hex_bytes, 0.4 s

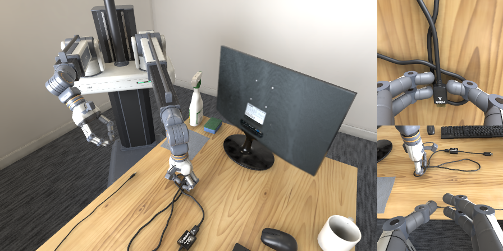R -291 485 583, 60 71 -35, -50 0 -86, 9, tips 0 -13 146, 12 12 147, -12 12 147. L -31 672 532, 4 100 -2, -83 4 56, 17, tips 0 17 129, 12 -16 130, -12 -17 130. Camera 680, -1 59 81, 100 1 0

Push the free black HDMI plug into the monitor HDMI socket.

800800800800800800EE48008008008008008008008008007FD8007FA800800800FFF8007687A38008867BA80088D7B9
